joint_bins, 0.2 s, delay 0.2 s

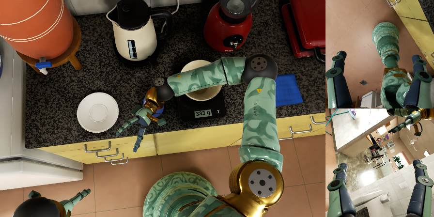R joints 92 66 -109 113 14 52 88, 328 -74 275, -11 99 9, 44 -4 90, 83, tips 0 -50 96, 0 49 97. L joints 120 46 -85 115 -62 103 -17, 312 120 344, 0 0 -100, 0 -100 0, 83, tips 0 50 96, 0 -49 97. Torso joints 464. Camera 189 -36 975, 17 -22 -96, -79 -61 0

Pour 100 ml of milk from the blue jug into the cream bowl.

101 140 133 135 172 124 109 255 128 128 128 128 128 128 128 130 129 129 128 129 127 255 128 128 128 128 128 128 128
